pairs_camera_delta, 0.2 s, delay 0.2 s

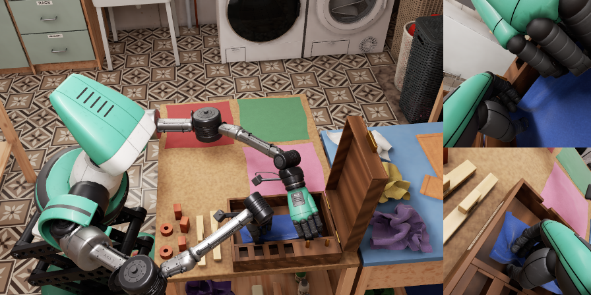R 98 261 1355, 13 84 53, -4 -53 85, 19, tips 15 31 124, 21 65 125, 4 65 126, -12 64 121, -28 66 109. L 243 249 1363, 36 79 51, 0 -54 84, 18, tips 15 -29 124, 21 -65 125, 4 -60 123, -12 -63 121, -27 -66 110. Base. Camera 1171, -4 -72 -70

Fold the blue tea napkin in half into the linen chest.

R: position x=+0 y=+0 z=-1 rotation rx=+0.1 ry=+0.0 rz=+0.0 grip=+3 thumb thumb_x=+1 thumb_y=-3 thumb_z=+0 index index_x=+0 index_y=+0 index_z=+0 middle middle_x=+0 middle_y=+0 middle_z=+0 ring ring_x=+0 ring_y=+0 ring_z=+0 little little_x=+0 little_y=+1 little_z=+0 | L: position x=-2 y=+2 z=-3 rotation rx=+0.2 ry=+0.2 rz=+0.2 grip=+6 thumb thumb_x=+0 thumb_y=+0 thumb_z=+0 index index_x=+1 index_y=+0 index_z=+0 middle middle_x=+0 middle_y=-11 middle_z=+3 ring ring_x=+0 ring_y=-6 ring_z=+1 little little_x=+0 little_y=-1 little_z=+0 | base forward=+0 left=+0 turn_left=+0.0
